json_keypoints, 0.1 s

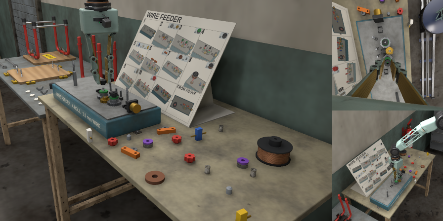R 820 393 973, 0 0 -100, -97 26 0, 24. Base. Camera 309 -644 1308, 57 73 -38, 79 -61 1
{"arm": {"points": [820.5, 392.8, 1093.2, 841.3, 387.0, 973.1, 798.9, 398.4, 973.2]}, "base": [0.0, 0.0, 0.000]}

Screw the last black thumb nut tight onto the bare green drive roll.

{"arm": {"points": [821.0, 393.6, 1082.6, 830.2, 390.8, 962.6, 810.9, 396.1, 962.7]}}
